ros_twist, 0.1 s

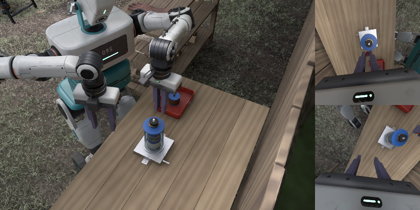R 434 -208 1046, 0 1 -100, 77 63 1, 52. L 485 -4 1028, 0 1 -100, -93 -36 0, 15. Base. Camera 1009 -464 1819, -51 43 -74, 65 76 0

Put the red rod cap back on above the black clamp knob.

right_twist: {linear: {x: -0.006, y: -0.045, z: 0.003}, angular: {x: -0.11, y: -0.03, z: 0.00}}
right_gripper: {position: 0.052}
left_twist: {linear: {x: -0.002, y: -0.099, z: -0.031}, angular: {x: 0.03, y: 0.04, z: 0.06}}
left_gripper: {position: 0.000}
cmd_vel: {linear: {x: 0.000, y: 0.000}, angular: {z: 0.00}}
